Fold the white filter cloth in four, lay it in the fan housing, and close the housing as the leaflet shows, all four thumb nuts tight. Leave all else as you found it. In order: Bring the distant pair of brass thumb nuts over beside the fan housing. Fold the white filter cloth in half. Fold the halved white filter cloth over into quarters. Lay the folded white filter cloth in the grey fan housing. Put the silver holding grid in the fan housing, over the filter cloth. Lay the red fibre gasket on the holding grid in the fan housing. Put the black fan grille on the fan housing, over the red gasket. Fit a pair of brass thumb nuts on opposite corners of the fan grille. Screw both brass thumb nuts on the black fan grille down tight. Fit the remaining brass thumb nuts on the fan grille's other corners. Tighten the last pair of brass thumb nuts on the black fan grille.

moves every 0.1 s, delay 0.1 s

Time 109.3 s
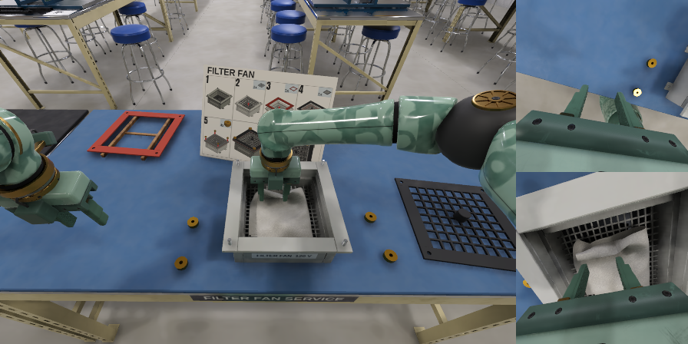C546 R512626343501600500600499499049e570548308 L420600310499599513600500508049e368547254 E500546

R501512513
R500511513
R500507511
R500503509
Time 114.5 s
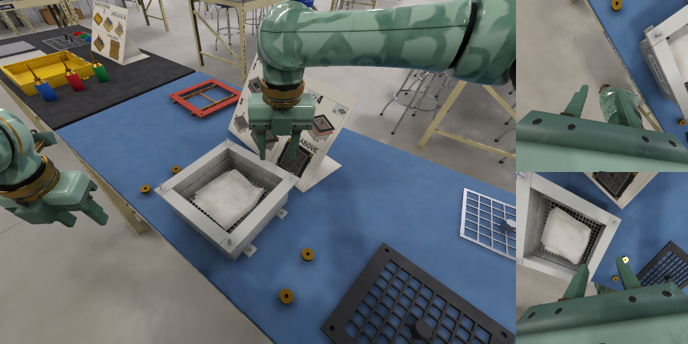C546 R512586339500600500600500499049e576523305 L420600310499599513600500508049e368547254 E500546

R523503498501503499500 L505495507499508500504
R547506497502506499500 L509491515499516500509
R560507497502507499500 L512489518498520500500
R559507497502507499500 L513489518498520499504
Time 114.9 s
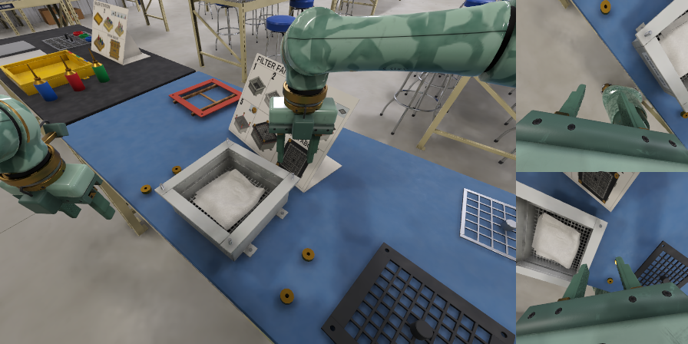C546 R528588338502600502600499492049e589523301 L423598315501599511599500489058e370547259 E500546

R556506496502507498500 L511490518499520499500
R556507496501507498500 L510490518499520499504
R557507496501507499500 L511489517499519499500
R558507497502507499500 L512489517500519499504
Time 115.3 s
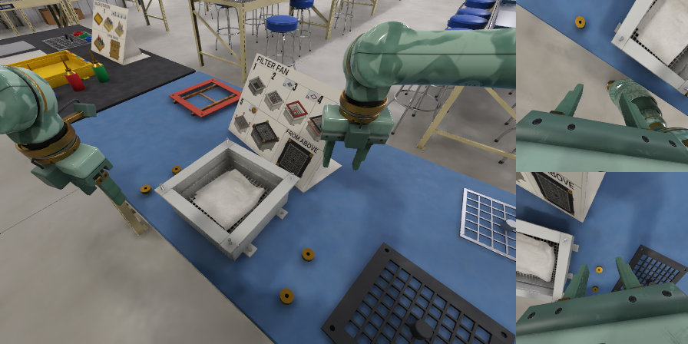C546 R552591337504600505598497482049e608525292 L428593323506600508592498461066e374546267 E500546

R557506496502507498500 L511490518500520499500
R556506496502507498500 L511490518500520498505
R556507497502507498500 L510489518500519498500
R557507497502507499500 L511489518500519498503
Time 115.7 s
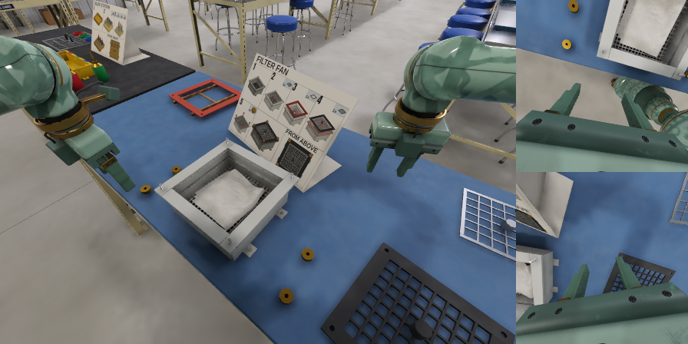C546 R576594336506600508596496472049e623530280 L432589331510599505577495436075e379546275 E500546

R557507496503507499500 L511489518501519499500
R557507496503507498500 L511490517501519498503
R556506497502507498500 L511490517501519498500
R556506497502507499500 L510490518501520498500
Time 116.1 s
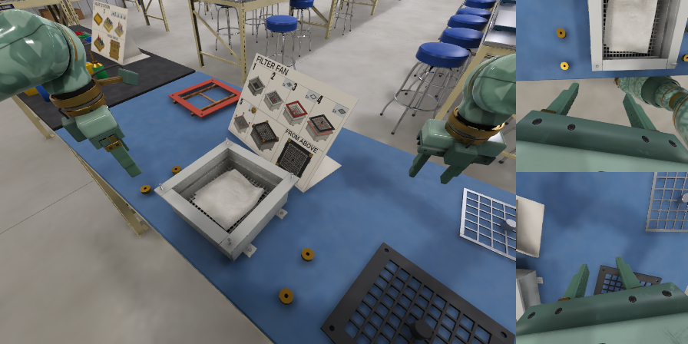C546 R600597335509599511593496462049e632535267 L437585338514599502555494417081e385546283 E500546

R556507497503507499500 L511490518501519498500
R557507497503507499500 L511489518501519497500
R556506497503507499500 L511489518502519497500
R556507496503506499500 L510489518502519497500
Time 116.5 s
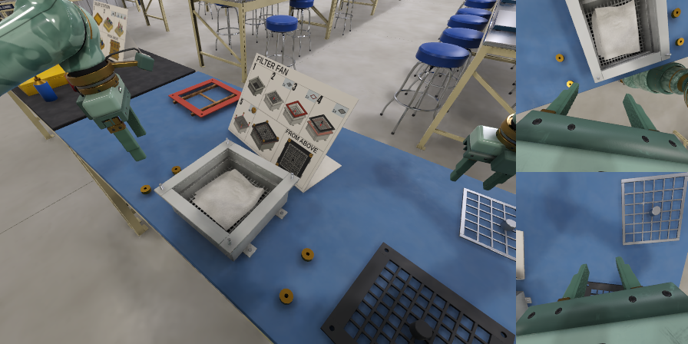C546 R624600334510599513588497453049e637539257 L442580346518598499529494404081e392546290 E500546

R557506497503506499500 L510489518502519497500
R557507497503507499500 L511489517502519497500
R556506497503507499500 L511489518503519497500
R556506497503507499500 L511490518503519497500
